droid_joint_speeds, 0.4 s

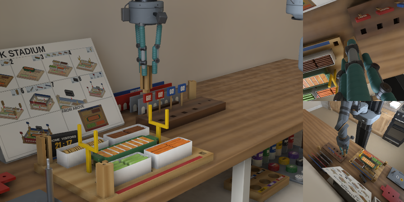R joints -3 -26 46 82 -17 61 -15, 598 219 191, 0 0 -100, 45 -89 0, 30. Torso joints 911. Base. Camera -335 1132 456, 68 -68 -27, -71 -71 0

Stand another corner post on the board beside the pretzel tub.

[-0.18, -0.10, 0.13, 0.13, 0.09, -0.31, 0.79, 0.80, 0.000, 0.000, 0.000, 0.000]
